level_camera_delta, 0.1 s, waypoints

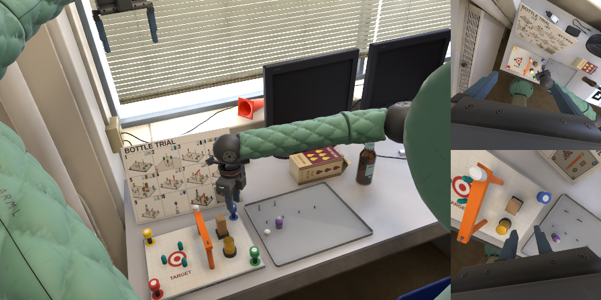R -40 691 762, -1 100 0, 48 0 88, 34. L -253 171 805, 0 100 0, 89 0 46, 110. Base. Camera 1585, -5 54 84, 100 10 0

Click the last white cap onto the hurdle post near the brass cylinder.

R537514498500474499503 L500500500500500500500 B500500500
